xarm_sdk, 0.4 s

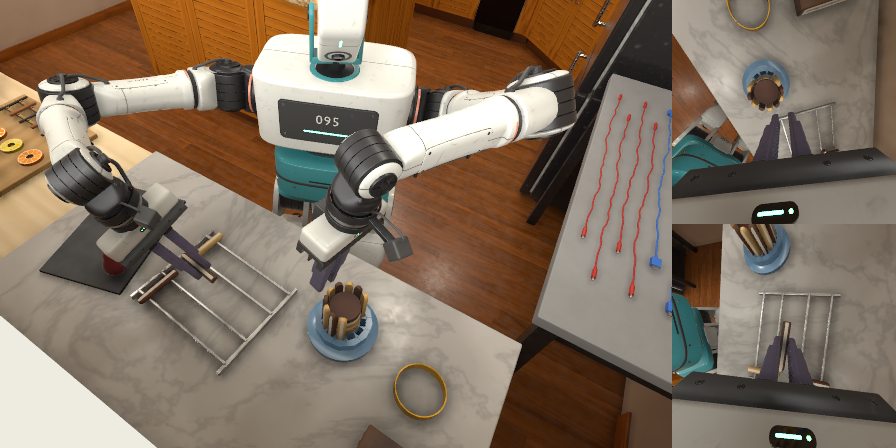R 454 -184 994, -11 38 -92, 84 -46 -29, 14. L 476 52 1064, 1 -17 -98, 83 -54 10, 17. Base. Camera 812 98 1618, -63 -6 -77, -15 99 5
right.set_servo_cartesian([453.8, -184.0, 994.0, -162.3, -15.6, 56.3])
right.set_gripper_position(91)
left.set_servo_cartesian([476.0, 51.7, 1063.6, 174.1, 8.1, 56.0])
left.set_gripper_position(111)
base.move(0.0, 0.0, 0.0)

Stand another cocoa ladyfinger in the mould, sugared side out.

right.set_servo_cartesian([443.2, -149.3, 1009.2, -148.3, -2.1, 12.1])
right.set_gripper_position(65)
left.set_servo_cartesian([456.0, 23.2, 1084.9, 166.3, 9.6, 35.0])
base.move(-0.1, 0.0, 0.0)
